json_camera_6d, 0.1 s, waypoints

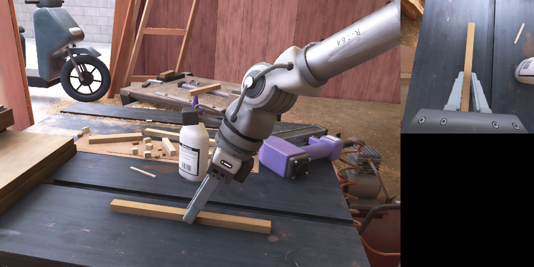R -13 131 588, -46 80 40, 18 -35 92, 17. Camera 1134, 4 -93 -37
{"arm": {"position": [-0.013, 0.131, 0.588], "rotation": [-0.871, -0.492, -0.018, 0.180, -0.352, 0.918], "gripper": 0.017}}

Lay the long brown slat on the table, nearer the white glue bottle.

{"arm": {"position": [-0.013, 0.132, 0.588], "rotation": [-0.871, -0.491, -0.009, 0.188, -0.351, 0.917], "gripper": 0.032}}
